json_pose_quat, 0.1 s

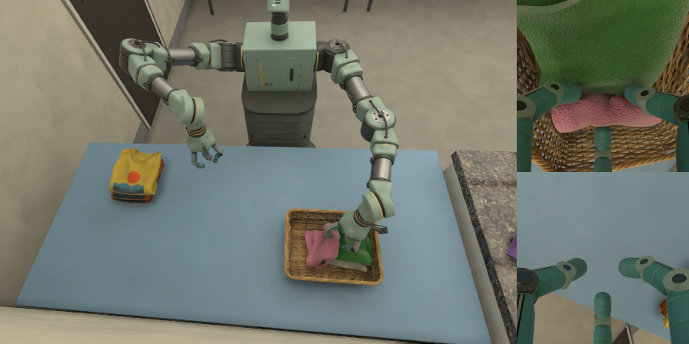R 476 -243 1009, 8 0 -100, 0 -100 0, 36, tips 0 -26 146, 23 13 146, -23 13 146. L 701 231 889, 12 -27 -96, 92 40 1, 48, tips 0 32 146, 28 -16 146, -28 -16 146. Base. Camera 986 37 1835, -49 -10 -87, -8 99 -7
{"right": {"position": [0.476, -0.243, 1.009], "rotation": [0.001, 0.999, 0.000, 0.041], "gripper": 0.036, "thumb": [0.000, -0.026, 0.146], "index": [0.023, 0.013, 0.146], "middle": [-0.023, 0.013, 0.146]}, "left": {"position": [0.701, 0.231, 0.889], "rotation": [0.126, 0.541, 0.828, -0.078], "gripper": 0.048, "thumb": [0.000, 0.032, 0.146], "index": [0.028, -0.016, 0.146], "middle": [-0.028, -0.016, 0.146]}, "base": [0.000, 0.000, 0.000]}

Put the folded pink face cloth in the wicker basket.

{"right": {"position": [0.476, -0.244, 1.009]}, "left": {"position": [0.701, 0.233, 0.890], "rotation": [0.126, 0.540, 0.828, -0.078]}}
